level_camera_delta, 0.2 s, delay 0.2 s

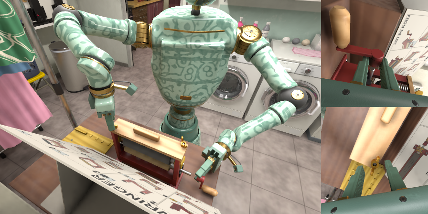R -163 399 399, 0 100 0, 24 0 -97, 40. L 137 541 284, -72 5 -69, -3 -100 -5, 22. Base. Camera 619, 1 64 77, 100 -1 0

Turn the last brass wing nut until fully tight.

R501511499500499500500 L500500500500500500478 B500500500
